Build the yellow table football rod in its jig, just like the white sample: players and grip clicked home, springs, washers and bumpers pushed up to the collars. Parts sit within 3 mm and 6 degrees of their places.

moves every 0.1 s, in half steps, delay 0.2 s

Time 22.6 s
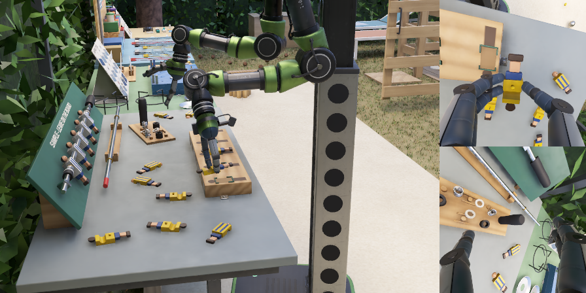C520 R435624773432571519446434551126t500425646i512574647m488574647e544578741 L494639608514599492519490402028t500523645i512478647m488478646e566573632

L526546536
L510538521
L504524510
L501512504503500500500
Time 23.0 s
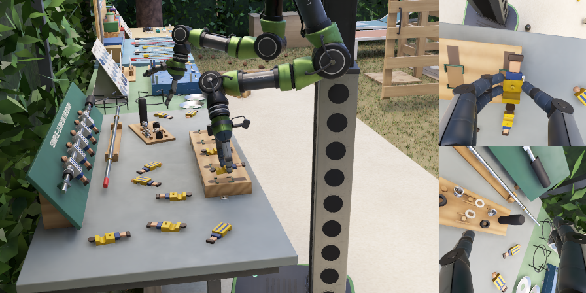C520 R435623773432571519446434551126t500425646i512574647m488574647e544578741 L502644618512599500515498401028t500523645i512478647m488478646e576569626

hold
hold
hold
L501506504
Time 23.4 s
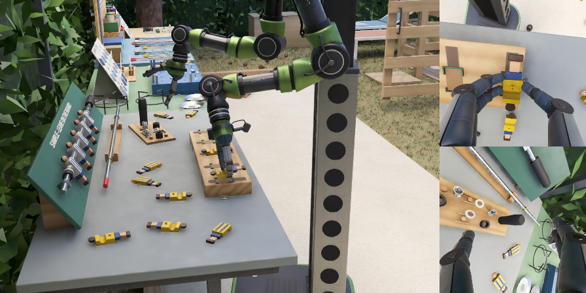C520 R435623773432571519446434551126t500425646i512574647m488574647e544578741 L502648619512599502515500401028t500523645i512478647m488478646e575569625

L500512508499500499500
L499518510
L499518507
L500516503
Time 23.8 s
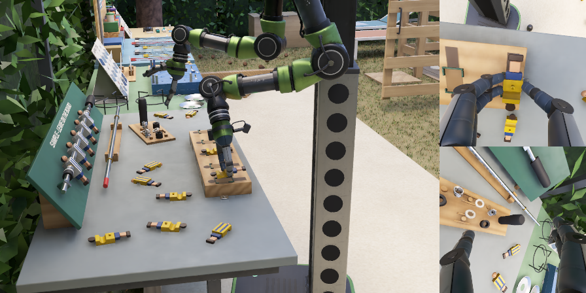C520 R435623773432571519446434551126t500425646i512574647m488574647e544578741 L502649620512599502515500401028t500523645i512478647m488478646e575569625

L501512501
L500510500500500503500
L500508500500500508500
L503508500497500517500
